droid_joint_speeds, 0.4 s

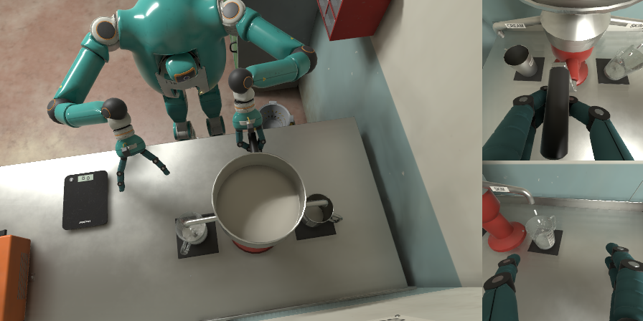R joints 70 50 -33 111 -132 88 -42, 582 -143 235, 75 16 -64, 20 -98 0, 126, tips 0 -75 146, 12 74 147, -12 75 147. L joints 85 61 -43 106 65 -99 144, 558 218 272, 61 6 -79, 1 -100 -7, 0, tips 0 -4 141, 12 -4 145, -12 -2 144. Torso joints 487. Camera 964 133 1252, -36 4 -93, 15 99 -1

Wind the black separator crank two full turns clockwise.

[0.01, 0.01, 0.01, 0.01, 0.00, 0.01, 0.00, 0.00, 0.000, 0.000, 0.000, 0.000, 0.000, 0.000, 0.000, 0.000, 0.000, 0.04, -0.11, 0.02, -0.03, 0.03, 0.01, 0.13, 1.00, 0.000, 0.000, 0.003, 0.000, 0.004, 0.000, 0.000, 0.003, 0.000, -0.002]
